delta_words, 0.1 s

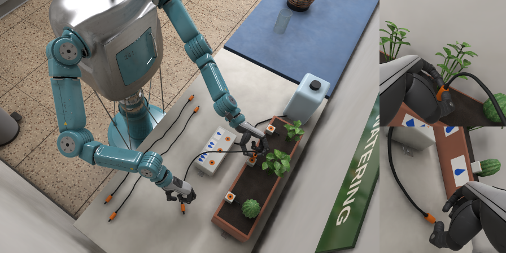R -13 1028 244, -4 91 -40, 100 0 -10, 13, tips 17 27 106, 17 67 108, 7 44 74. L 257 910 373, 0 41 -91, -100 0 0, 3, tips 19 -33 107, 20 -57 108, 6 -46 62. Base. Camera 1914, 2 88 48, 100 -2 0

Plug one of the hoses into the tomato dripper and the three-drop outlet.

R right 7 near 6 ccw 9 open 1t500500500i500501500m500500500 L right 0 close 3t501491496i501510494m500500499
